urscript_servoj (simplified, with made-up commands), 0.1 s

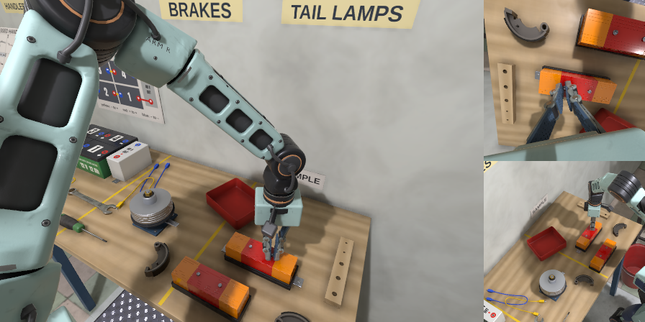R joints -39 43 -45 112 44 44 -73, 481 28 76, 0 1 -100, -65 76 1, 8. Torso joints 388. Camera 135 -193 608, 61 57 -55, 68 -73 -1
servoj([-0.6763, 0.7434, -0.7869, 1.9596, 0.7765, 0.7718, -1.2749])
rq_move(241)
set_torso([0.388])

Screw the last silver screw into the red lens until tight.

servoj([-0.7431, 0.8020, -0.8828, 1.9550, 0.8765, 0.8243, -0.8189])
rq_move(255)
